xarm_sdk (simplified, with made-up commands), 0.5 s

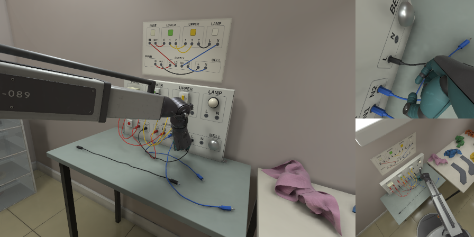R 760 26 863, 28 76 -58, 25 -64 -72, 7, tips 17 29 104, 18 66 105, 6 36 86, -9 31 78, -19 32 70. Base. Camera 239 -446 1191, 70 65 -29, 70 -71 8
arm.set_servo_cartesian([760.1, 25.9, 862.9, -128.7, -21.8, -3.8])
arm.set_gripper_position(62)
arm.move_thumb(17.4, 29.1, 104.1)
arm.move_index(17.7, 65.6, 105.5)
arm.move_middle(6.3, 36.3, 86.4)
arm.move_ring(-8.6, 31.3, 78.2)
arm.move_little(-18.6, 32.4, 70.3)
base.move(0.0, 0.0, 0.0)

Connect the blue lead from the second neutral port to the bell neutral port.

arm.set_servo_cartesian([726.5, -52.0, 869.9, -139.6, -19.9, -15.0])
arm.set_gripper_position(65)
arm.move_thumb(17.3, 28.9, 104.2)
arm.move_index(17.7, 66.6, 105.5)
arm.move_middle(6.2, 36.5, 86.5)
arm.move_ring(-8.6, 31.0, 77.2)
arm.move_little(-18.3, 32.5, 70.0)
base.move(0.1, 0.1, 0.0)
